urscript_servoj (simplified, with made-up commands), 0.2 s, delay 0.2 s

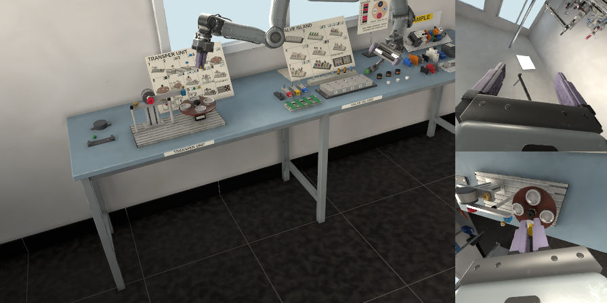R joints 23 -4 62 106 -51 -101 -74, 432 -544 1084, 34 -14 -93, -81 47 -36, 13. L joints -37 9 6 126 0 17 36, 423 290 1199, 96 -6 28, 18 90 -40, 94. Torso joints 618. Base. Camera 2148 464 1871, -74 -39 -55, -41 91 -9
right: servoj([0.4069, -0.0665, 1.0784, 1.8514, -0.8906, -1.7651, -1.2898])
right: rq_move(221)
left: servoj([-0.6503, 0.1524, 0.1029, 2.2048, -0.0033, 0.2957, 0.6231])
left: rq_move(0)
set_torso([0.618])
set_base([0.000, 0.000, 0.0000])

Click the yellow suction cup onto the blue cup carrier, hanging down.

right: servoj([0.5008, -0.0273, 1.1494, 1.7266, -0.9674, -1.7631, -1.5366])
right: rq_move(255)
set_base([0.000, 0.000, 0.0001])
